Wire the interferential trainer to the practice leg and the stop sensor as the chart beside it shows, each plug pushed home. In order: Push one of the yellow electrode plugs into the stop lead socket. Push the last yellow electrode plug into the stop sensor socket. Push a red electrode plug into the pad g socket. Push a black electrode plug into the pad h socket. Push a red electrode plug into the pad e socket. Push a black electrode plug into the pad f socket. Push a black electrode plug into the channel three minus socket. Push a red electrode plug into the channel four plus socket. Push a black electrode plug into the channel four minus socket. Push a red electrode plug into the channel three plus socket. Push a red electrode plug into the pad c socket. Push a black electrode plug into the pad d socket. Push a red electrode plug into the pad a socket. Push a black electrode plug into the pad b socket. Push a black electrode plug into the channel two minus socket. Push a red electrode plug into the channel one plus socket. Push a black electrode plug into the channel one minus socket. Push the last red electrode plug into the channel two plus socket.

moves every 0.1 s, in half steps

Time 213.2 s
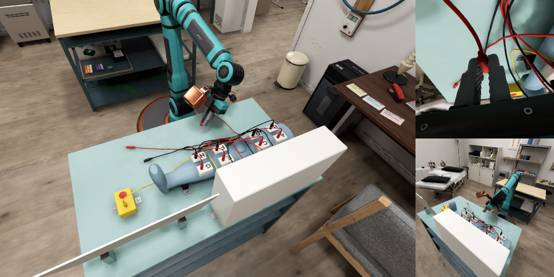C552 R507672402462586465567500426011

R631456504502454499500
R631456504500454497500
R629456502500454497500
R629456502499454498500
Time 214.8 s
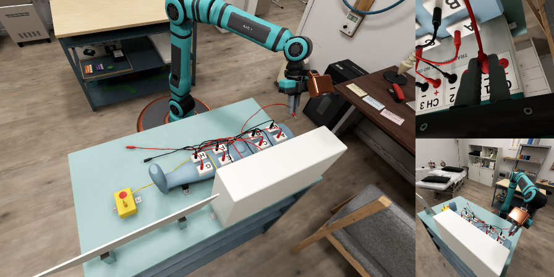C552 R591647398512586451597501525011

R527548441499472498500
R521550443499478498500
R519546447500482500500
R518540455500488500500
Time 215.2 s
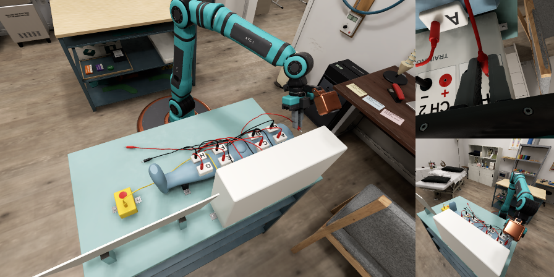C552 R597656387521586453591500541011

R514532463
R510522474
R505512483
R504504492
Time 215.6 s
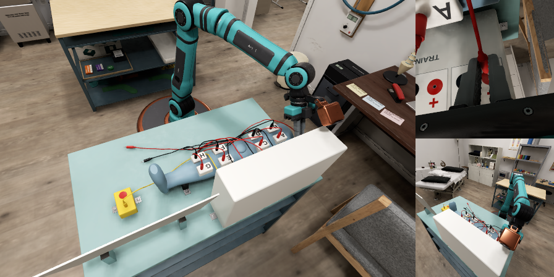C552 R599662381522586454590500544011

hold
hold
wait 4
R496498501
hold
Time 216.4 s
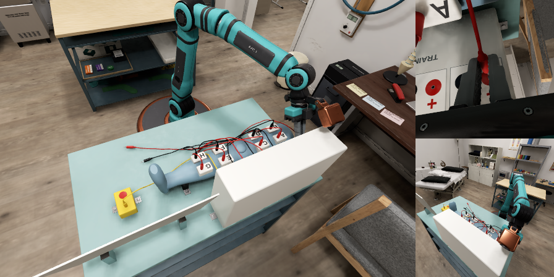C552 R600662380522586454590500544011

hold
hold
R500498500
R503498498
R505498493
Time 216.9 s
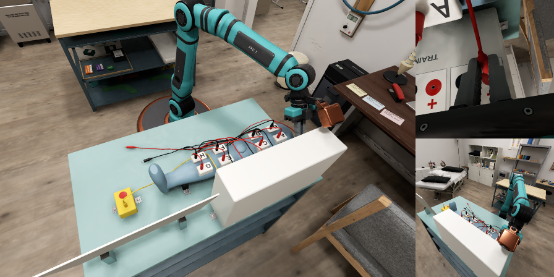C552 R600662380522586454590500544011

R505498491
R505496491
R504496489
R504496489
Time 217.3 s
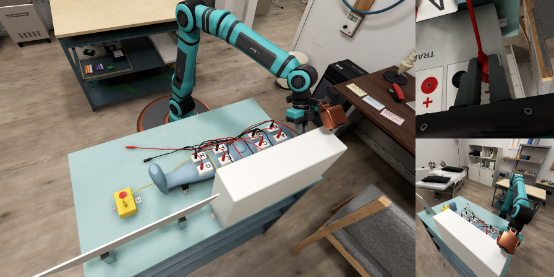C552 R601662378522586454590500544011

R504498489
R505498491
R504496489
R506496488
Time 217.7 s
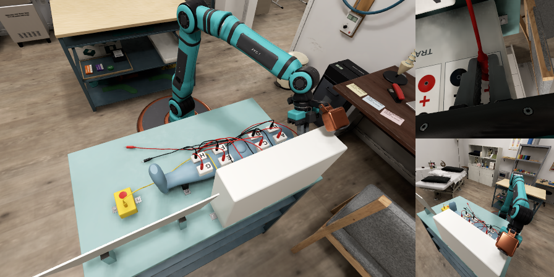C552 R602662376522586455590501544011

R506496488
R506498488
R507496487
R507496487
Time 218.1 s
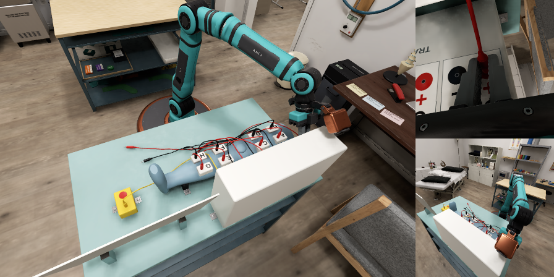C552 R602662375521587455590501544011

R508498484
hold
R500498500499500498500
R500498500498500497500
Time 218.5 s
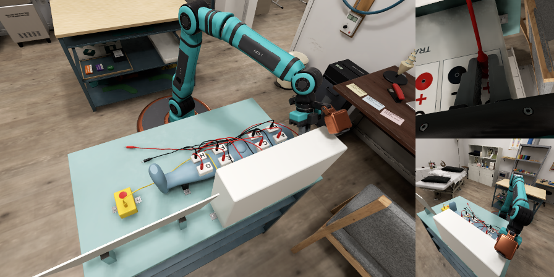C552 R602662375521587456590501544011

hold
hold
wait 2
R498496501500500500500
hold
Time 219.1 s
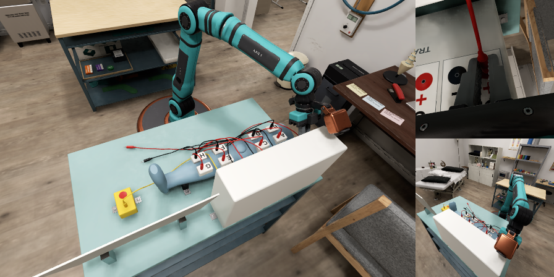C552 R602662375521587456590501544011

hold
hold
R498498501499500498510
hold
R500496500496500498500
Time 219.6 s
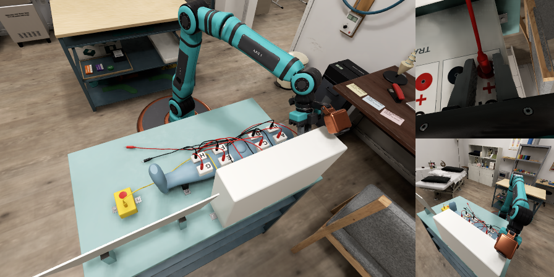C552 R603662375521587456590500544021

R500496500496500498500
hold
R497496502
R497492505
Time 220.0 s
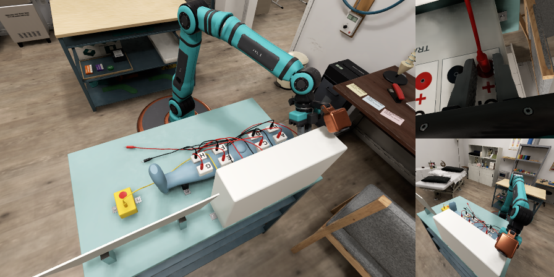C552 R603662375522586454590501544021

R493484511
R491472517502502499500
R480456536502506499500
R472440555503512498500
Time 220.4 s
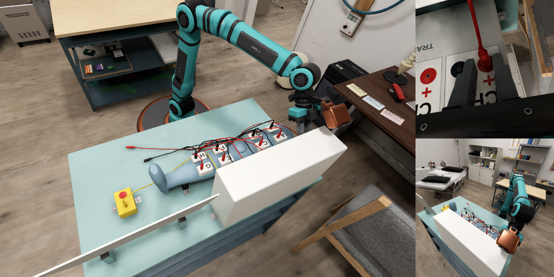C552 R601658377522586454590500543021

R459432573504520499500
R448434579506526498500
R430454566509532498500
R412474544509532498500
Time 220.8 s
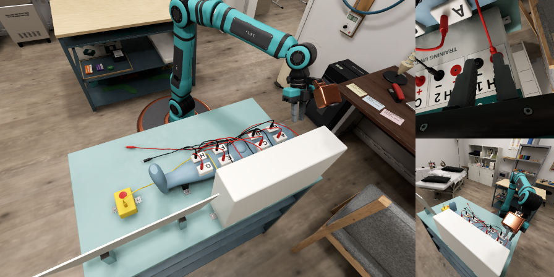C552 R593647390517587454596497529021

R394500515509534498500
R383518493509534498500
R374532482509534498500
R370534478509532498500
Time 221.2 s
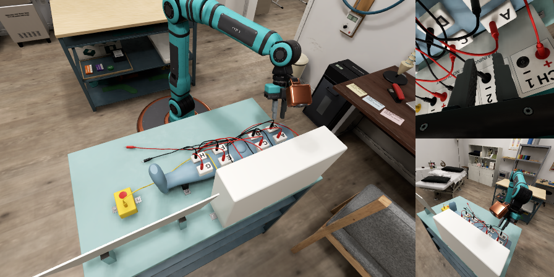C552 R576649391510589456599495511021

R370534478509532498500
R369534476509534498500
R370536478509534498500
R370536478507534499500
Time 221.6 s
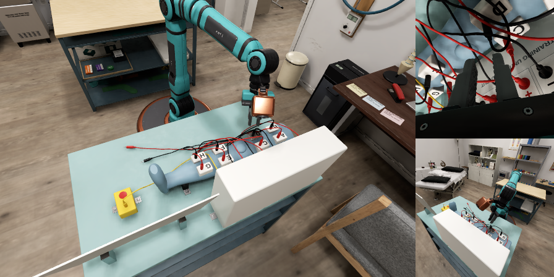C552 R550656387502592461599492487021

R370534478507532499500
R372534476507532499500
R371534475509534498500
R372536476509534498500
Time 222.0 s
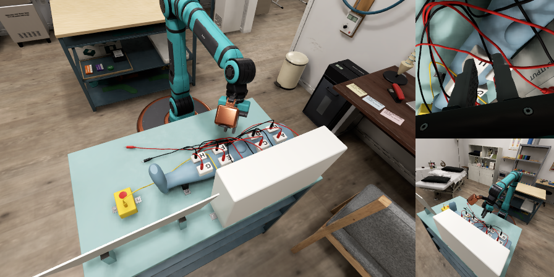C552 R527663382496594466594492467021

R372534476507534499500
R372534476507532499500
R372534476507532499500
R372534476507532499500
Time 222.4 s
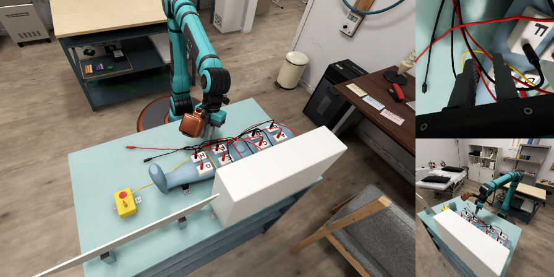C552 R504669378491596472585493448021

R372536476507534499500
R372536476507534499500
R372534476509532498500
R372534476509532498500
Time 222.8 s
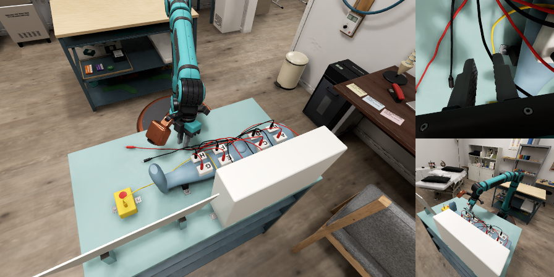C552 R481676374488597479572494431021

R372534476509532498500
R373534475507532499500
R380532477507530499500
R390530480506528501500
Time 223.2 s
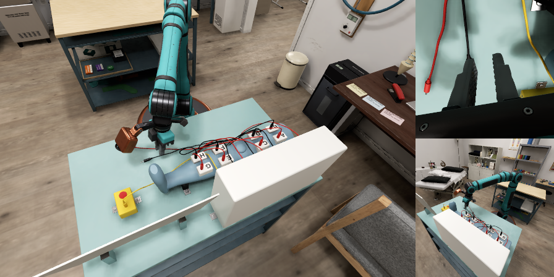C552 R459682369487598487557497418021

R415522486506522501500
R439514490503516500500
R468506495
hold
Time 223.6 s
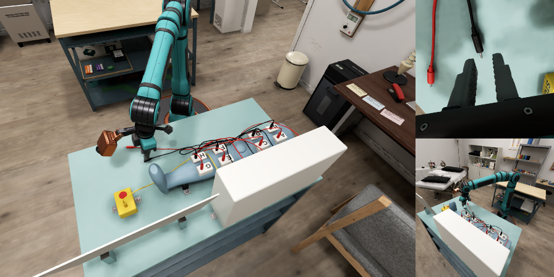C552 R446686367486599491548499412021

hold
hold
hold
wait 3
R500500503498500504494
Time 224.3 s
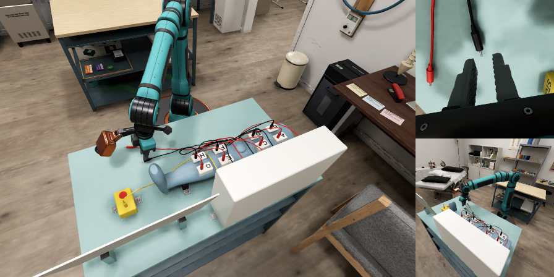C552 R446686367485599491548499412021

R500504503496500508500
R499510506491502517500
R498516507489502524500
R497520510485502530500
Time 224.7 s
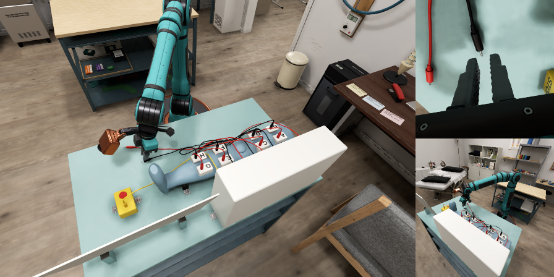C552 R446688367477596487547500412015

R498524507484502531500
R501526507484502531500
R503526508487500526500
R503526508491500517500
